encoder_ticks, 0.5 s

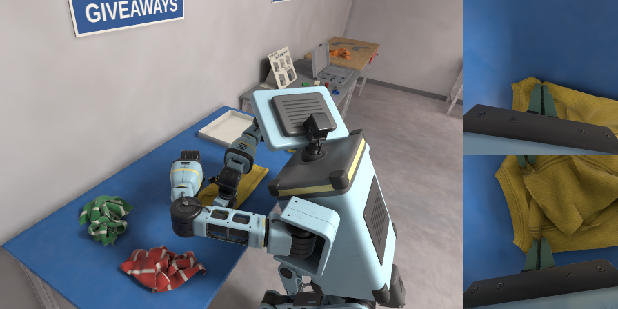R joints 134 -6 -103 95 92 -76 101, 409 112 817, 12 0 -99, 0 -100 0, 5. L joints 120 23 -88 84 92 -93 -118, 550 101 817, -10 0 -100, 1 -100 0, 3. Torso joints 311. Base. Camera 3 872 1694, 38 -74 -56, -86 -50 8
3568,1980,878,3134,3100,1180,3192,5,3410,2312,1044,3008,3091,990,703,3,311,0,0,2048

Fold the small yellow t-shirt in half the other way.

3582,1992,897,3146,3114,1163,3190,6,3422,2308,1054,3007,3101,974,706,6,311,0,0,2048
